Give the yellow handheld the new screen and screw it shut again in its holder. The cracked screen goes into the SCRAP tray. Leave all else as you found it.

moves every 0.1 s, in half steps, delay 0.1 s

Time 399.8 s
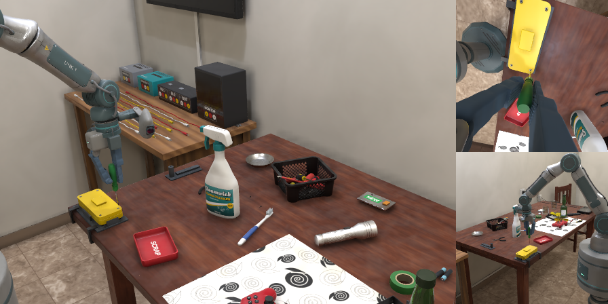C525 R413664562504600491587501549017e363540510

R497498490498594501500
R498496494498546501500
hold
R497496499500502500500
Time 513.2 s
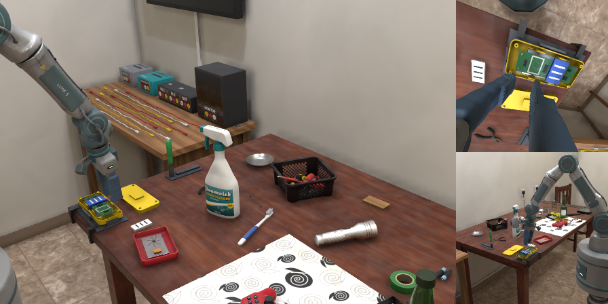C525 R406679570503598520438486578031e366541513

R591500438503500503500
R584502443503498503500
R562518457503498501500
R536530475
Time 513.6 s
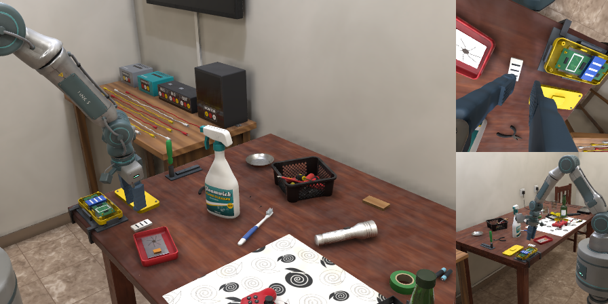C525 R425680558499597523438482576031e376543506

R511526490
R501508497
hold
hold
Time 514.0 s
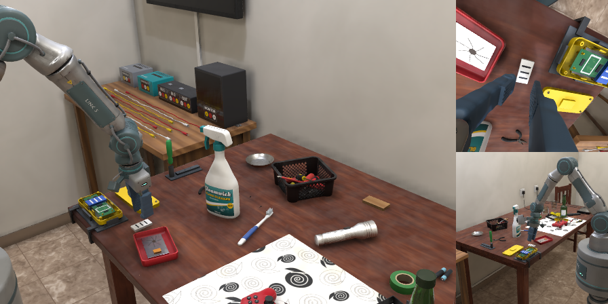C525 R428684556499597523438482576031e381546506

hold
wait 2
R497522497500502500500
R497544497
R497546497
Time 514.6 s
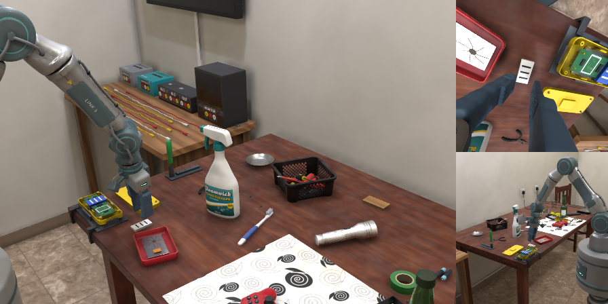C525 R428685556500597523438482577031e382547507

R497528499
R497516497
R497512499
hold
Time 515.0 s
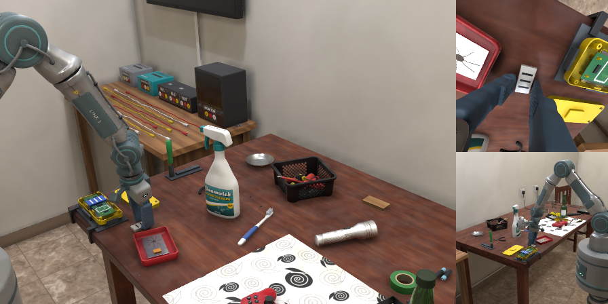C525 R427693556500597522439482577031e386551510

R497500499
hold
hold
hold
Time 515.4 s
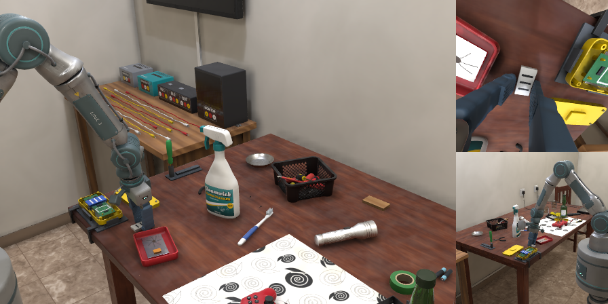C525 R427694556500597522439482577031e386551510

R499496498502500499485
hold
hold
R497498499
hold
